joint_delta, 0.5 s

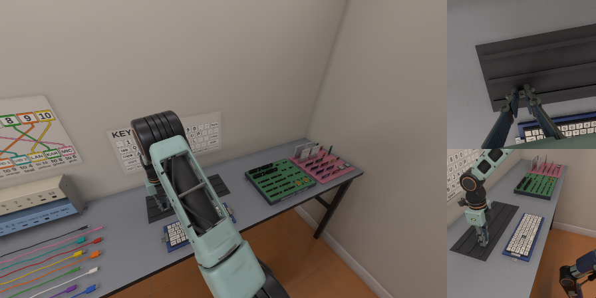R joints -3 51 -3 86 3 44 4, 591 15 25, -1 0 -100, -7 -100 0, 15. Torso joints 360. Camera -7 84 716, 68 -47 -56, -57 -82 0

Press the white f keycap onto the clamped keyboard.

R502506500488500507499510
